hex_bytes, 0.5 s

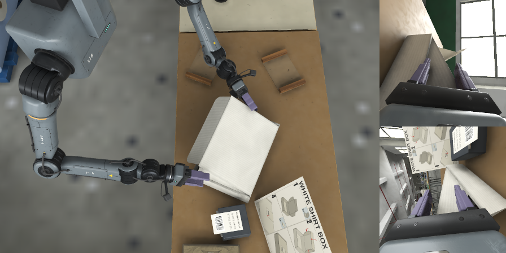R -25 1421 362, 93 35 -9, -36 92 -12, 56. L 189 1462 678, 52 14 -84, -14 -96 -25, 60. Base. Camera 1603, -5 92 38, 100 5 0

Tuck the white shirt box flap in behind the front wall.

75C7A855749E9F4A985A47EE7BC8148227FE7AA54A800800800
